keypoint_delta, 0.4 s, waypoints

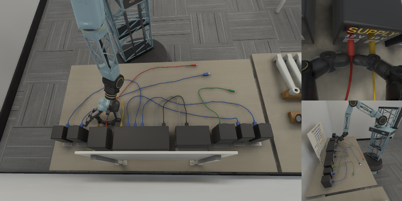R -325 944 247, -30 71 -63, -95 -30 10, 2, tips 0 -15 157, 30 105 171, 0 10 158, -30 105 171. Base. Camera 976, -7 92 38, 100 7 0

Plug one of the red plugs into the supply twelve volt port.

R500499498516506498482495502t500492502i500518487m500509502r500520485 B500500500
